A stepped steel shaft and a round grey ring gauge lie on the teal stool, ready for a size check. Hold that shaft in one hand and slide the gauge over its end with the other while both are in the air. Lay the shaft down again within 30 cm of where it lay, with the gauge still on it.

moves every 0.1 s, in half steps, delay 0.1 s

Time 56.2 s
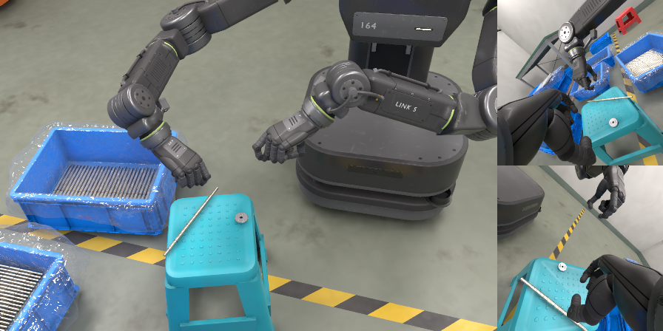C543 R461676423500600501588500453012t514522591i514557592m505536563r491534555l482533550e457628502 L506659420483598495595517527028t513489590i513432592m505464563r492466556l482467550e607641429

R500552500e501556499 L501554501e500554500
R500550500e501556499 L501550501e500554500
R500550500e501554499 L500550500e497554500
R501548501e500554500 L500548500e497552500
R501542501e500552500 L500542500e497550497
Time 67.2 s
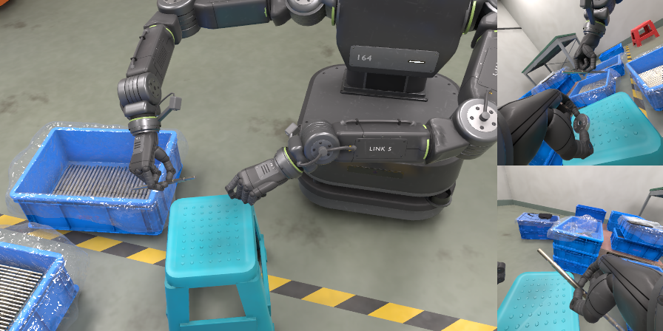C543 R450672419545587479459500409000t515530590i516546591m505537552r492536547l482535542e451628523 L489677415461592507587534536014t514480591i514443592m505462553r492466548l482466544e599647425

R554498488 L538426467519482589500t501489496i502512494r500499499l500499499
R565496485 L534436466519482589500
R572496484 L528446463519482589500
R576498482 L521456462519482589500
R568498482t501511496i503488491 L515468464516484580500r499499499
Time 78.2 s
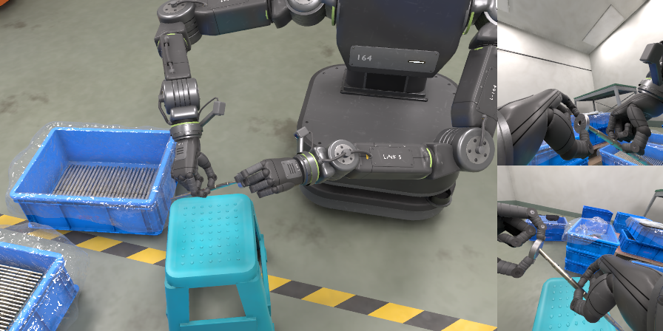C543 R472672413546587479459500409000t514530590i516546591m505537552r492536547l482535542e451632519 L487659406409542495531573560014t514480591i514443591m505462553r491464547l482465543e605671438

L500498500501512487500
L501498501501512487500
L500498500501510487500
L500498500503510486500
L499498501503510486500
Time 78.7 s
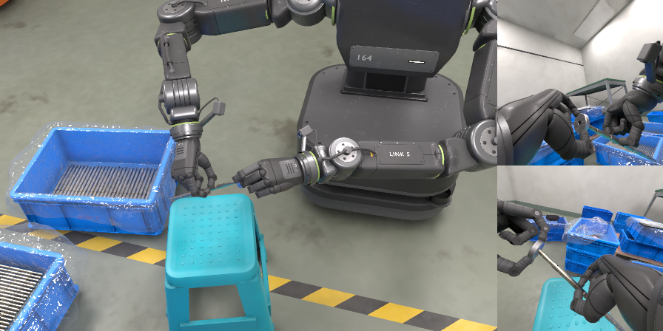C543 R472672413546587479459500409000t514530590i516546591m505537552r492536547l482535542e451632519 L487659406413550503542570558014t514480591i514443591m505462553r491464547l482465543e608661429

L499498501503512486500
L499498501501512487500
L500498500501512487500
L500498500501512487500
L500496500503510486500
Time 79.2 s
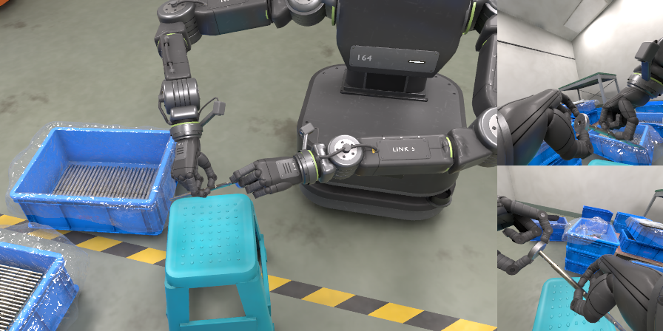C543 R472672413546587479459500409000t514530590i516546591m505537552r492536547l482535542e451632519 L487659406419558510553564556014t514480591i514443591m505462553r491464547l482465543e609650423

L500496500503510489500
L501496499503508489500
L501496499501508490500
L501496499
hold
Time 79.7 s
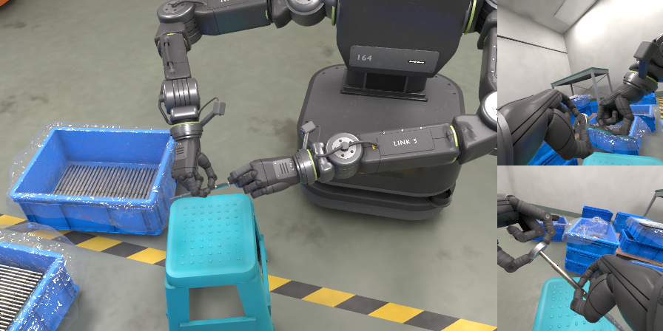C543 R472672413546587479459500409000t514530590i516546591m505537552r492536547l482535542e451631519 L487659406426565517562558552014t514480591i514443591m505462553r491464547l482465543e607637419

hold
hold
L497500503
L494504506
L490506507
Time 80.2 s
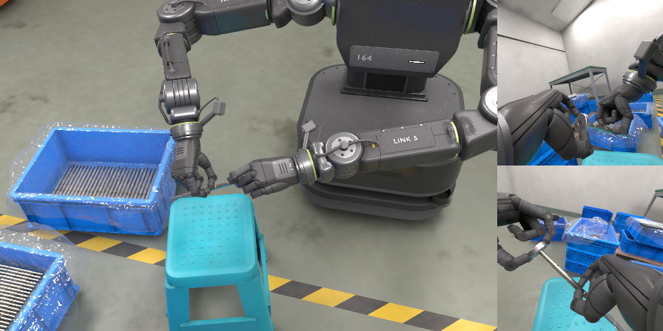C543 R472672413545587479459500409000t514530590i516546591m505537552r492536547l482535542e451631519 L487659406426565518563557552014t514480591i514443591m505462553r491464547l482465543e607636419

L487508507
L486508509
L486508509
L489508506
L489506506
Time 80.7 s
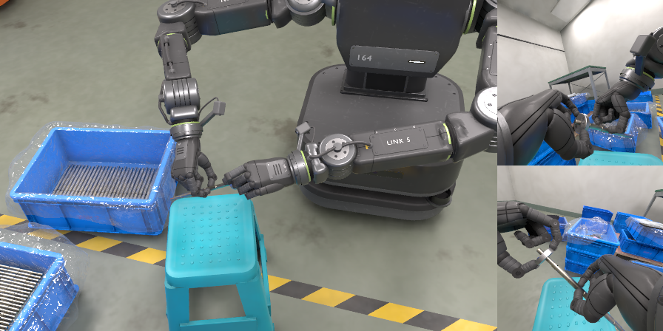C543 R472672413545587479459500409000t514530590i516546591m505537552r492536547l482535542e451631519 L484661408426565518563557552014t514480591i514443591m505462553r491464547l482465543e604638420

L492504506
L494502503
L497502503
Lt500491497i502509497
Lt500497499i501503499
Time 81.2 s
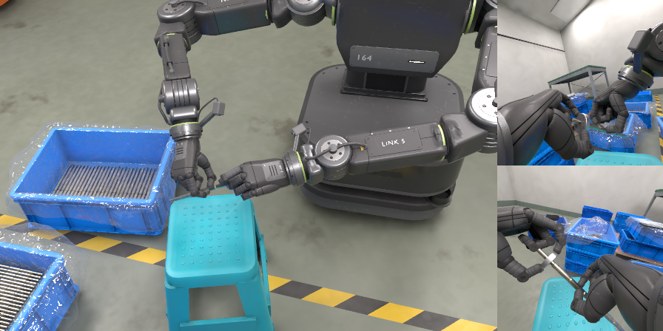C543 R471672413545587479459500409000t514530590i516546591m505537552r492536547l482535542e451631519 L482662408426565518563557552015t514480591i514443591m505462552r491464547l482465543e603639421

Lt500501500i500499500
L499500501t500502500
Lt499502500i499498500
Lt499503500i499498500
Lt499506500i499494500m500500502r500501501l500500501
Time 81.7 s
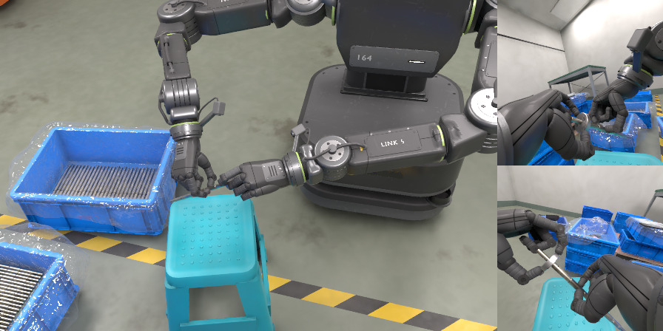C543 R472672413546587479459500409000t514530590i516546591m505537552r492536547l482535542e451631519 L482663408426565518563557552017t514482591i514441592m505462552r491464547l482465543e603639421

Lt499510501i499489501m500502504l501502502
Li499490501m500501507r500500504l500501504
Lr500501503l500501503
Lm500500505r500501506
Lm500499506l501500504
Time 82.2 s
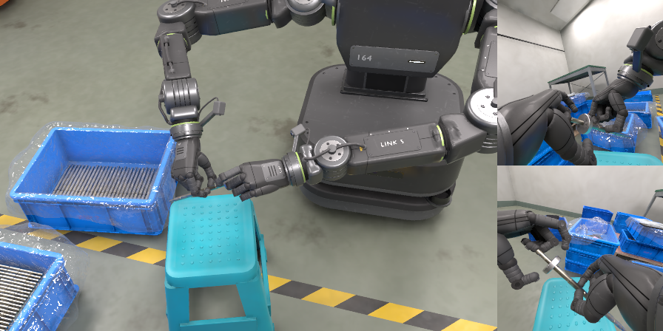C543 R472672413546587479459500409000t514530590i516546591m505537552r492536547l482535542e451631519 L482663408426565518563557552033t513492592i513430593m505464559r491465550l482467546e603639421

Lr500500504l501500503
Lm500500501l501500503
Ll500500501
hold
hold
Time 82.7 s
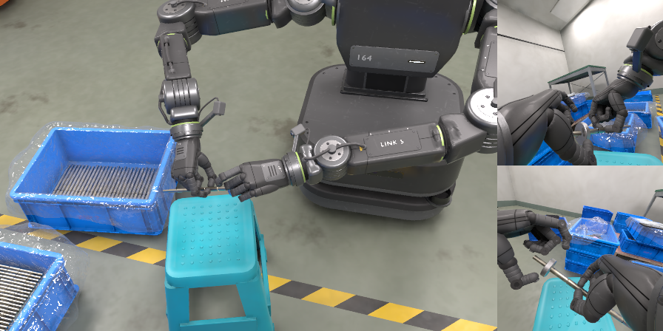C543 R472672413545587479459500409000t514530590i516546591m505537552r492536547l482535542e451632519 L482663408426565518563557552033t513492592i513429593m505464563r491466555l482467550e602639421

L510492498t500505506i500495507
L520486494t500504506
R493498504500500503500 L535478490501500504500
R487500507503500506500 L548474488501500507500t500502502i500499501
R480504509504500510500 L565470491503500511500
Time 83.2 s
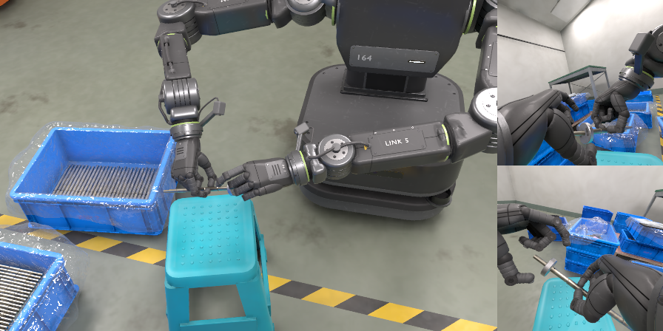C543 R471672413545587479459500409000t514530590i516546591m505537552r492536547l482535542e451631519 L485661408426565517563558552040t513497598i513424599m505464563r491466555l482467550e605638420

R482508507506500514500 L581468492503502517500
R487518502507500518500 L598466495504502524500
R497530494510500521500 L606466497507502530500
R508550486512500525500 L605470502507502532500
R517566480513500530500 L596474505509504531500
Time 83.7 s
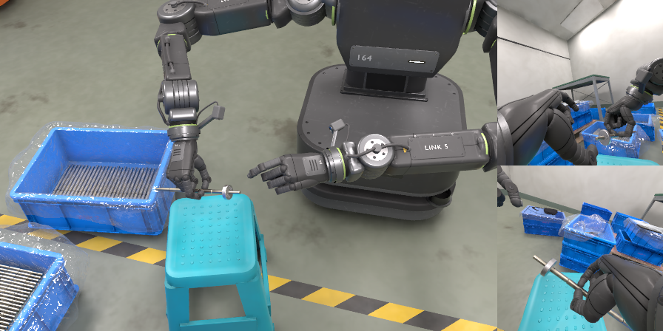C543 R468675414537592483459500409000t514530590i516546591m505537552r492536547l482535542e452632518 L501654406419555519556564554042t513498599i513424599m505464563r491466555l482467550e623646418

R517580480513500530500 L581482506506504528500
R515586484510500527500 L565486505506502523500
R510580490509500520500 L541492504
R507566496506500514500 L521494504
R504550499504502510500
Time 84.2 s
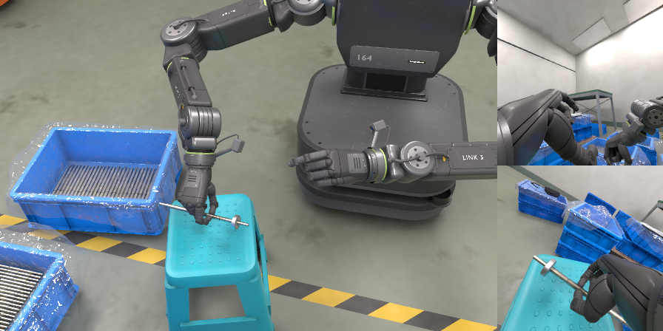C543 R470691411519598491459500409000t514530590i516546591m505537552r492536547l482535542e454641510 L516650407411539522544570556042t513498599i513424599m505464563r491466555l482467550e638658424

R503538500501502507500
R503528500
R500518500500500503500
R501510501
R501506501
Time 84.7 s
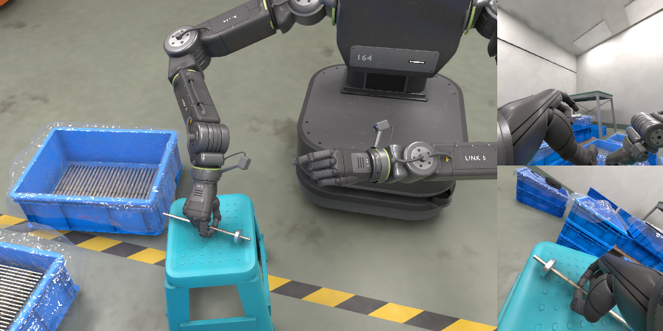C543 R470700411515599493459500409000t514530590i516546591m505537552r492536547l482535542e455645508 L517650407410538523544570556042t513498599i513424599m505464563r491466555l482467550e639658424

hold
hold
R500502500
L500500500499500501500
hold
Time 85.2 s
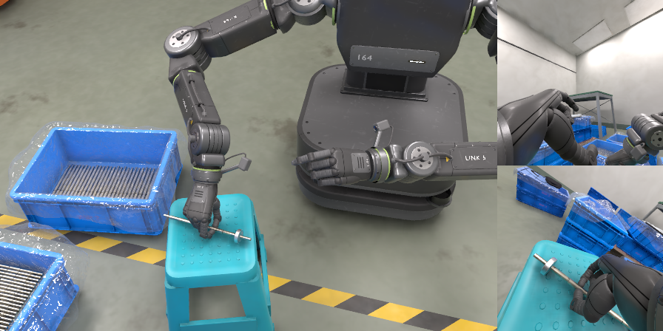C543 R470700411514599493459500409000t515530590i516546590m505537552r492536547l482535542e455645508 L517650407410538523544570556042t513498599i513424599m505464563r491466555l482467550e639658424

hold
L501498501
hold
Rt502508497i502491494
Rt501503499i501497498
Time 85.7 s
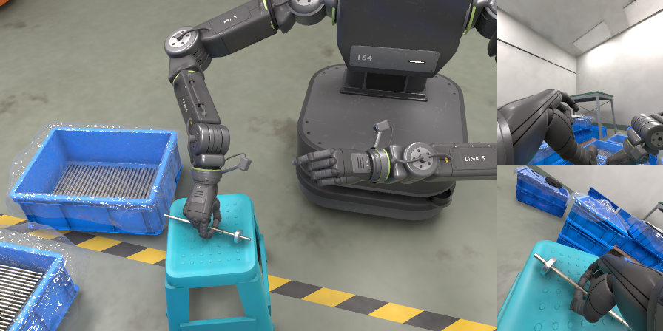C543 R470700411514599493459500409000t515530590i516546590m505537552r492536547l482535542e455645508 L517650407410537523543571556042t513498599i513424599m505464563r491466555l482467550e638659424

Rt500499500i500501500
Rt500499500
Rt500499500i500502501
Rt500498500i500502500
Rt500495501i499507500m500500502r500499501l500499501
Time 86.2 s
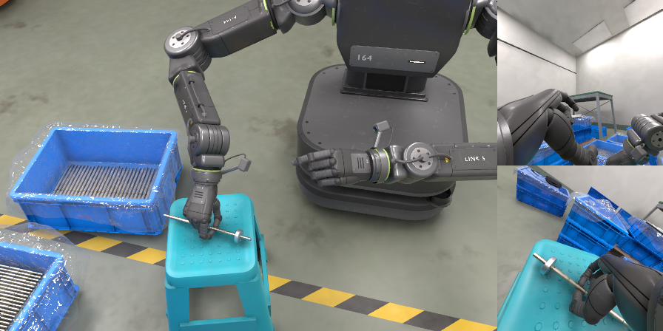C543 R470701411514599493459500409003t515527590i516548591m505537552r492536547l482535542e455645508 L517650407410537523543571556042t513498599i513424599m505464563r491466555l482467550e638659424

Rt499491499i498511500m500500505l501498502
Rt499493500i498509501m500499507r500498505l500499503
Rt499497500m500499506r500499504l501498504
Rt500498500i500503500m500500505l500499505
R501492501t500498500i500503500m500500503r500500502
